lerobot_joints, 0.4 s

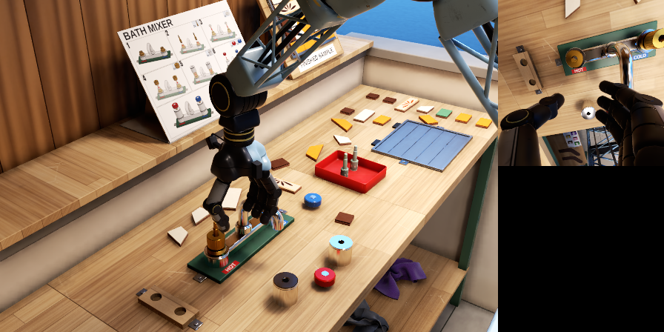R joints -27 32 -30 108 22 45 92, 689 40 167, 1 0 -100, -30 -96 0, 59, tips 0 -42 176, 30 40 178, 0 40 178, -30 40 178. Torso joints 574. Camera 111 793 820, 52 -70 -49, -81 -59 -2
{"j1.pos": -26.6, "j2.pos": 32.1, "j3.pos": -29.7, "j4.pos": 107.6, "j5.pos": 21.9, "j6.pos": 45.5, "j7.pos": 92.4, "grip.pos": 39, "thumb_x.pos": 0.0, "thumb_y.pos": -42.3, "thumb_z.pos": 175.6, "index_x.pos": 30.3, "index_y.pos": 40.3, "index_z.pos": 178.0, "middle_x.pos": 0.0, "middle_y.pos": 40.0, "middle_z.pos": 178.1, "ring_x.pos": -30.3, "ring_y.pos": 39.9, "ring_z.pos": 177.7, "t1.pos": 573.7}

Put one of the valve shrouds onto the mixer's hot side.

{"j1.pos": -19.7, "j2.pos": 25.9, "j3.pos": -18.6, "j4.pos": 118.0, "j5.pos": 13.1, "j6.pos": 37.8, "j7.pos": 53.8, "grip.pos": 39, "thumb_x.pos": 0.0, "thumb_y.pos": -42.8, "thumb_z.pos": 175.6, "index_x.pos": 30.3, "index_y.pos": 40.4, "index_z.pos": 178.0, "middle_x.pos": 0.0, "middle_y.pos": 40.1, "middle_z.pos": 178.1, "ring_x.pos": -30.3, "ring_y.pos": 40.1, "ring_z.pos": 177.7, "t1.pos": 573.7}
